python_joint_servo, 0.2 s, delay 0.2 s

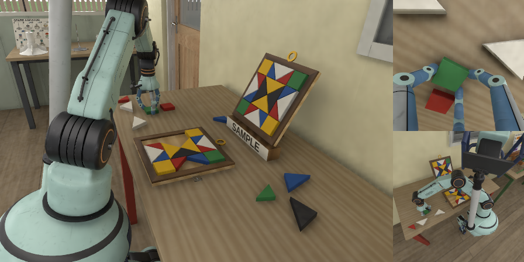R joints -63 38 81 -12 56 -21, 247 520 836, 0 1 -100, 0 100 1, 54, tips 0 -51 147, 22 15 147, -23 14 147. Torso joints 155. Base. Camera -18 -606 1323, 36 81 -47, 92 -39 2
arm.servo_j([-1.102, 0.657, 1.416, -0.206, 0.978, -0.361])
arm.gripper.move(0.054)
arm.move_thumb(0.000, -0.051, 0.147)
arm.move_index(0.022, 0.015, 0.147)
arm.move_middle(-0.023, 0.014, 0.147)
torso.move(0.155)
base.move(0.000, 0.000, 0.000)

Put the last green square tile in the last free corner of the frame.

arm.servo_j([-1.101, 0.565, 1.466, -0.206, 1.022, -0.464])
arm.gripper.move(0.039)
arm.move_thumb(0.000, -0.042, 0.146)
arm.move_index(0.020, 0.009, 0.146)
arm.move_middle(-0.020, 0.009, 0.146)
